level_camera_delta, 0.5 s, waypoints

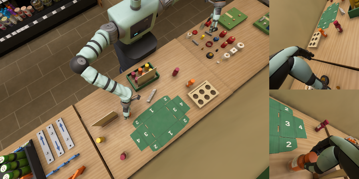R -98 855 111, 0 100 0, -16 0 -99, 23, tips 13 20 104, 18 56 106, 4 55 105. L 501 713 720, 0 100 -1, -1 1 100, 81, tips 13 10 103, 18 -89 104, 3 -90 105. Base. Camera 956, -6 95 32, 100 6 0

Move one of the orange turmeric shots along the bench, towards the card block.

R500498501500500500507t500496500i500504500m500504500 L500500500500500500500 B500500500
